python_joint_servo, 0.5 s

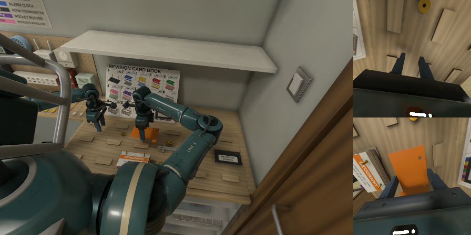R joints 85 32 -86 94 -94 91 -26, 482 -120 93, 1 1 -100, 100 -3 1, 75. L joints 79 27 -84 82 -100 90 -37, 521 120 55, 0 0 -100, -100 3 0, 36. Torso joints 344. Base. Camera -96 -286 700, 76 3 -65, 9 -99 6
right.servo_j([1.482, 0.560, -1.507, 1.646, -1.648, 1.583, -0.461])
right.gripper.move(0.075)
left.servo_j([1.382, 0.471, -1.466, 1.431, -1.744, 1.568, -0.646])
left.gripper.move(0.036)
torso.move(0.344)
base.move(0.000, 0.000, 0.000)

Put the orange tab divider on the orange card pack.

right.servo_j([1.490, 0.743, -1.517, 2.140, -1.613, 1.607, -0.149])
right.gripper.move(0.069)
left.servo_j([1.381, 0.471, -1.466, 1.431, -1.745, 1.566, -0.647])
